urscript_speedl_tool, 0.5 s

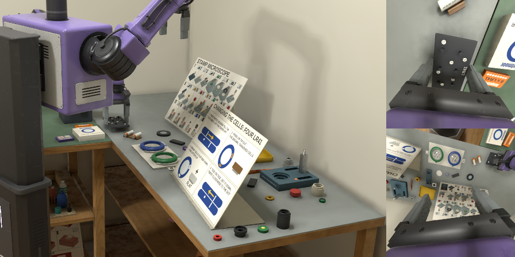R -57 311 1994, 0 100 0, -72 0 69, 94. L -286 709 2225, -1 100 0, -92 -1 -40, 75. Base. Camera 742, 1 31 95, 100 -4 0

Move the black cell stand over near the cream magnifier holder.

speedl(in_tool([0.000, 0.000, 0.000, 0.00, 0.00, 0.00]), a=5) # right
rq_move(0) # right
speedl(in_tool([0.000, 0.000, 0.028, 0.00, 0.00, 0.00]), a=5) # left
rq_move(81) # left
set_base([0.000, 0.000, 0.000])
